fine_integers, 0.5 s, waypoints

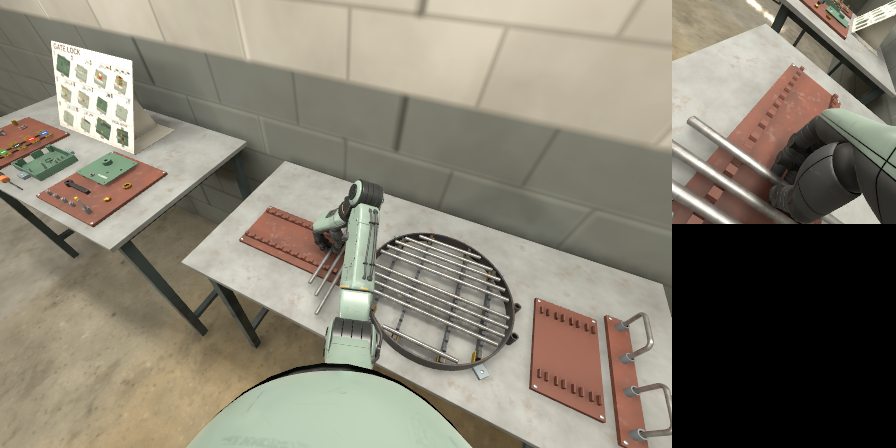R 653 -23 41, -7 -13 -99, 50 85 -15, 6, tips 20 45 148, 30 70 149, 8 69 150, -13 48 73. Head -3 49. Camera 109 -4 774, 66 -4 -75, -6 -100 0
65265,-2301,4064,-8091,-29882,2251,575,1976,4483,14789,3030,6993,14946,772,6943,14959,-1321,4819,7349,-565,8492

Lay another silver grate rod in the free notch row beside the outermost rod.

60624,-5999,8322,-11096,-28879,2007,0,2170,6679,13893,2885,5933,14564,682,5767,14396,-1325,5023,6805,-531,8517
